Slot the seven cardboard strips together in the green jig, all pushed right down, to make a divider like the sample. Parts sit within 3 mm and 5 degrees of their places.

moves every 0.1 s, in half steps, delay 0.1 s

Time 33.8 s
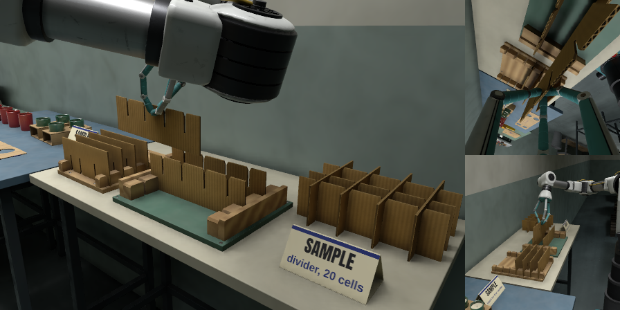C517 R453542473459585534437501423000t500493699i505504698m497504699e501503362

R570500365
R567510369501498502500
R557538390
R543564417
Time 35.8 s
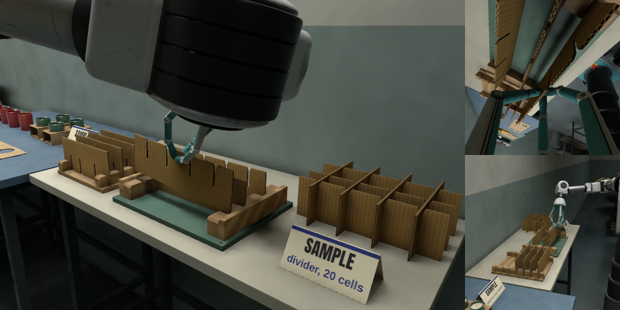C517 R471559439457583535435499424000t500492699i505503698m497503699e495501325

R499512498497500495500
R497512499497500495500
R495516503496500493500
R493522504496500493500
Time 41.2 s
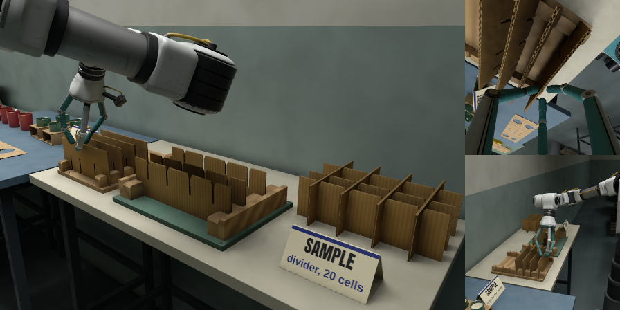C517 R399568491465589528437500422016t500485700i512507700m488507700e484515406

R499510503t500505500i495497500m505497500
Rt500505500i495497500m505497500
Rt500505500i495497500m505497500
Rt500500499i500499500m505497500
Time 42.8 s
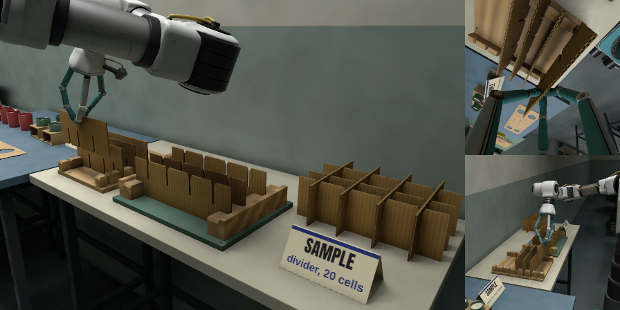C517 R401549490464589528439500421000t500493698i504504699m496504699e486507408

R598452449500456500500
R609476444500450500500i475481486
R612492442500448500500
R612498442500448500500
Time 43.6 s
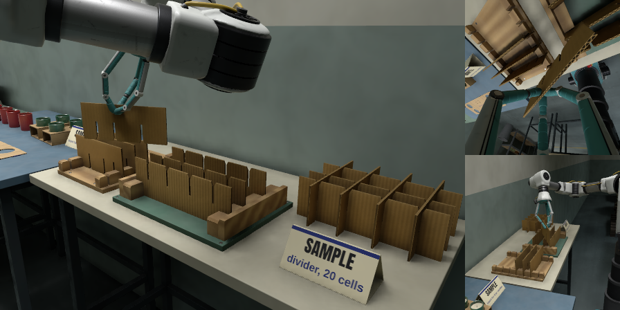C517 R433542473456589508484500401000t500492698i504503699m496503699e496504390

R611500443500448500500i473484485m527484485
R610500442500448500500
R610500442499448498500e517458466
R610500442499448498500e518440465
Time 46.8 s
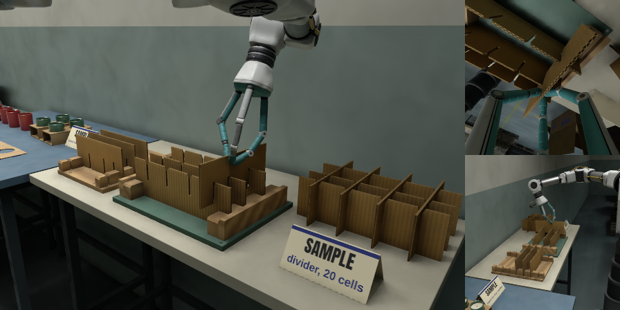C517 R499559435474590465578498437000t500493698i503504699m496504699e502478374

R495528496
hold
hold
hold
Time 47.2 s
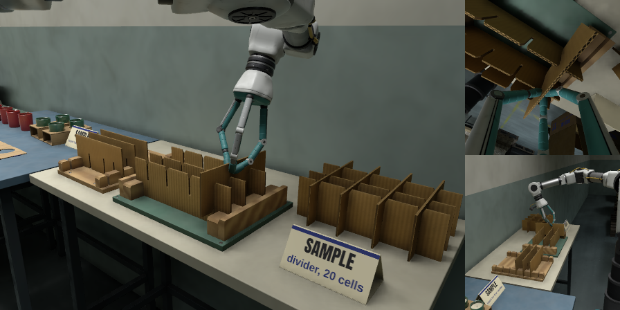C517 R499564435474590465578498437000t500493698i504504699m497504699e502481375

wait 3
Rt500516494i480487490m520487490
R498498497t500506498i493495497m507495497
Rt500499500i501500500m499500500
R498496497t500499500i501500500m499500500
R498494497t500499500i501501500m498501500
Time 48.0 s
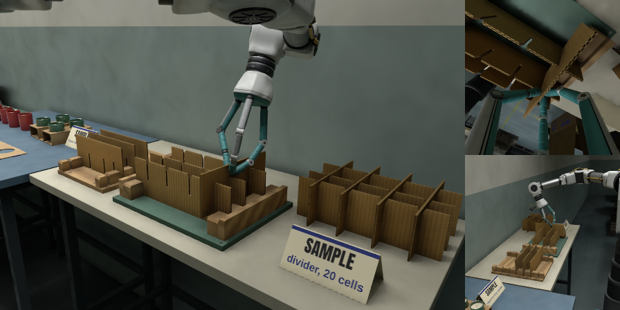C517 R499564435474590465578498437003t500491698i505505699m495505699e502481375

R498490497t500499500i501501500
R498474497t500495500i506503500m494503500
R496456500t500489500i509504500m491504500
R486430511500506500500t500491501i508503500e499470503
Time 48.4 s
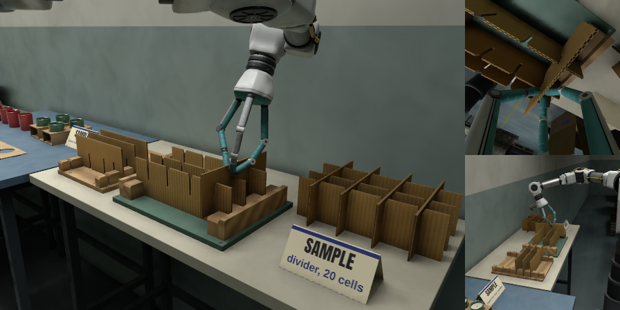C517 R499563434474590464578498437011t500487698i509507699m491507699e502480374

R471414525500514500500t500497501m495501500e497462507
R448426546500528500500i502500500
R429450565500538500500
R416476578500546500500
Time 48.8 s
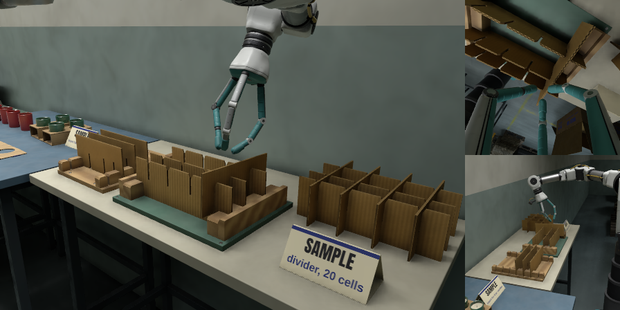C517 R494552439471590467572498431023t500482699i515509699m485509699e502475375

R412494582500550500500
R409500584501552502500
R409502584501552502500
R407504586501552502500e492510536
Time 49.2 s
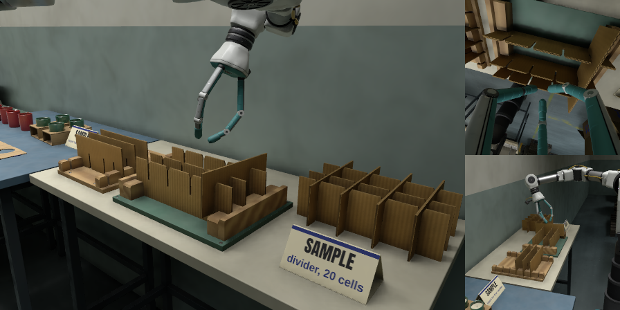C517 R483550450465590474555498417023t500482699i516509699m485509699e501476380

R407506586501552502500
R407504586501552502500
R406504584501552502500
R406504584501552502500
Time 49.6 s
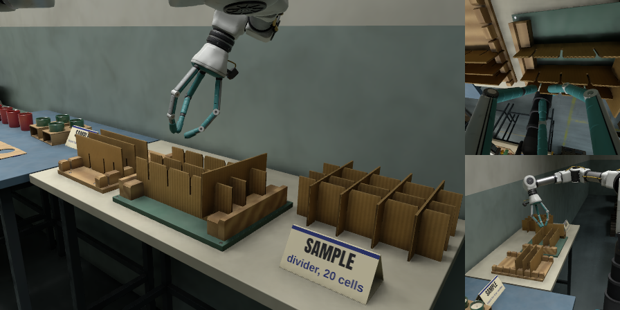C517 R467552466458590486527498404023t500482699i516509699m485509699e499477386

R406504584501552502500
R405504582501552502500
R405506582501552502500
R405504582503552501500e486500534
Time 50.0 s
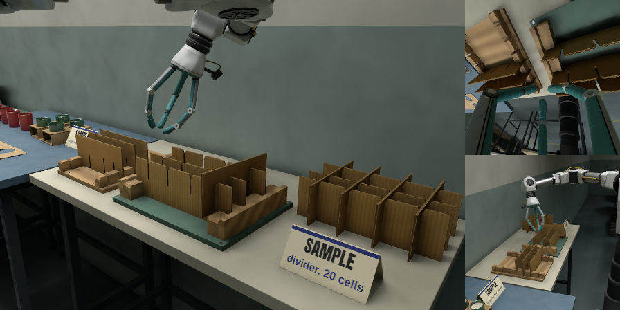C517 R455552478455589497504498400023t500482699i516509699m485509699e497479392

R405504582503552501500e483496541
R404504585503552501500e478492549
R403506583501552502500e477492547
R403506583501552502500
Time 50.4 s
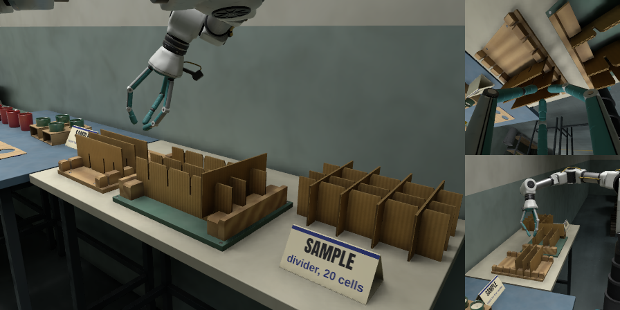C517 R439554493456589511474499404023t500482699i516509699m485509699e494478399

R403510583504552502500
R407514581503550501500
R414522574503546501500
R432528558501536502500
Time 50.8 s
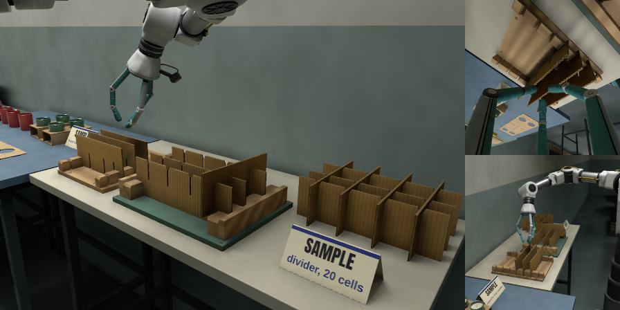C517 R425556507460589523449500414023t500482699i516509699m485509699e490476408

R451534539501526502500
R473526521
hold
hold
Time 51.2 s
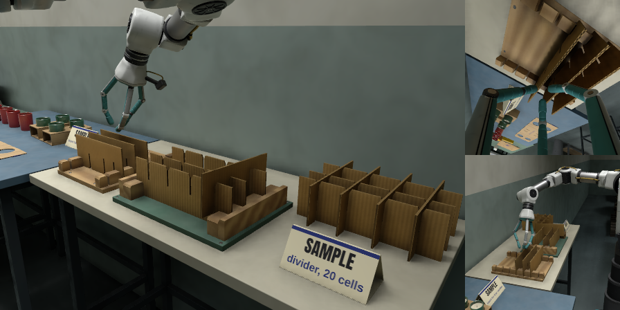C517 R419560514463589528438499422023t500482699i516509699m485509699e485476415

hold
hold
R496512498
R496524498502500499500
R495540496
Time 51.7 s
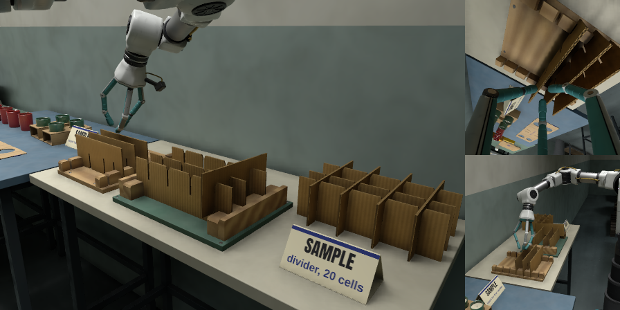C517 R418561514463588529437500422023t500482699i516509699m485509699e485477416

R494546499t500503500i498499500m502499500
R496542500t500505500i496497500m504498500
R498532501t500505500
R498520501t500505500i496498500m504498500
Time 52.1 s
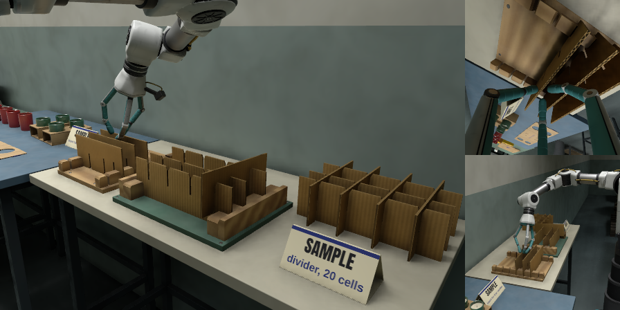C517 R418567514464588530437500422019t500485699i514508699m486508699e485480416

R498510501t500505500i496498500m504498500
R498504501t500505500i496498500m504498500
Rt500505500i496498500m504497500
Rt500499500i500499500m504497500
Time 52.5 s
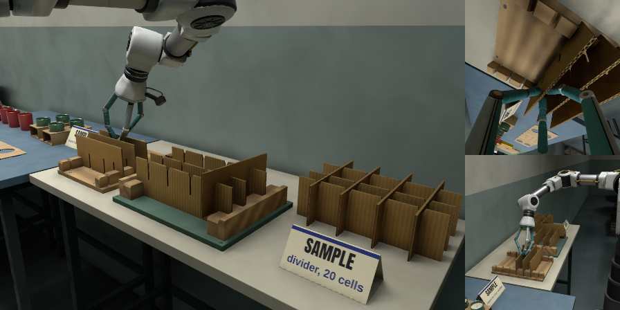C517 R418570514464588530437500422009t500490699i510506699m490506699e484482416

Rt500499500i501500500m504497500
Rm505496500
Rt500502499i499499499m501498499
Rt500511496i488493495m511493494
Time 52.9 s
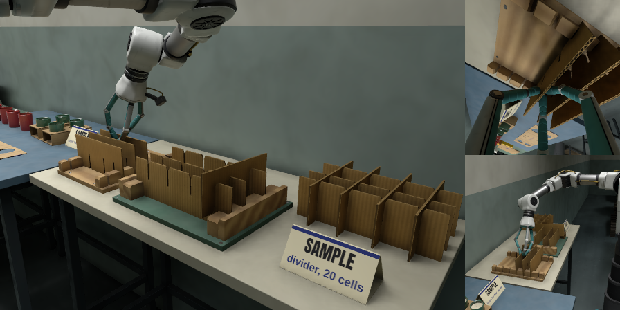C517 R418570514464588530437500422006t500490700i509506700m494504700e484482416

Rt500519492i478487489m521487488
Rt500524489i473484486m527483484
R497500499t500523490i475484487m526483485
hold
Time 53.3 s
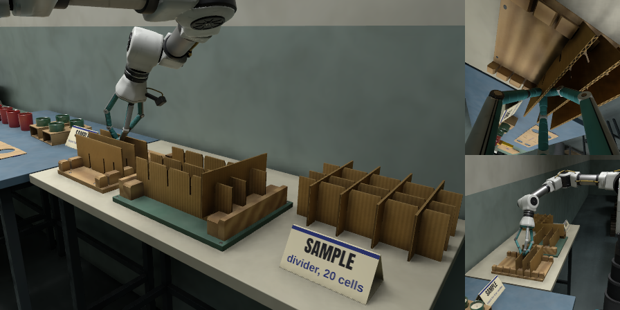C517 R418570514464588530437500422000t500493698i505504698m497504698e484482416

Rt500521492i475484487m525482486
hold
hold
R497480499
R497458499
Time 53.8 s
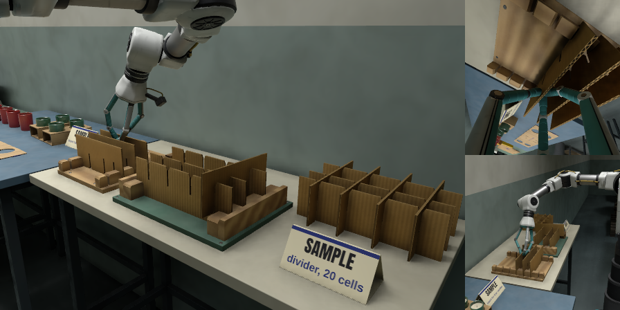C517 R418570514464588530437500422000t500493698i504504698m497504698e484482416

R498424501
R497394499e504440488
R503372493500496500500
R514366484499490498500
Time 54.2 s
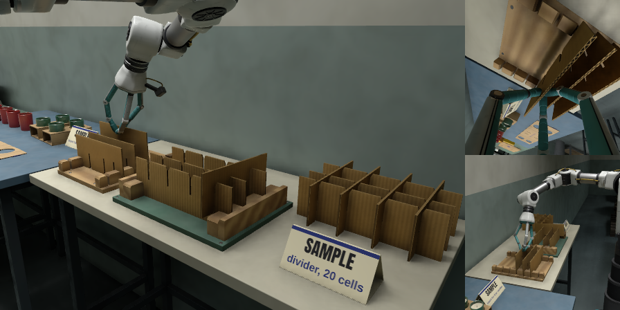C517 R418562514464588530437500422000t500493698i504504698m497504698e485477415

R535388465499476498500
R553416449498464501500
R569452436498454501500
R575476430498450501500
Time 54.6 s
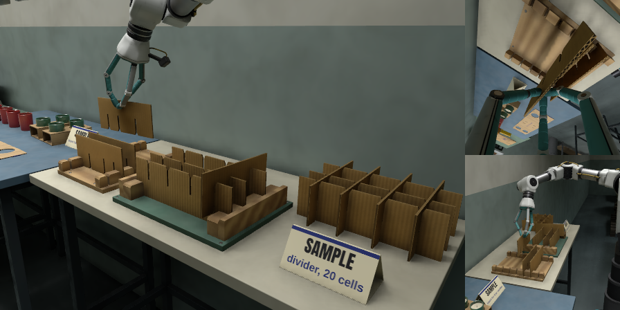C517 R422544510462589526444501417000t500493698i504504698m497504698e487469410

R576492429500448500500
R577498427500448500500
R575500428500448500500
R575502428498448501500
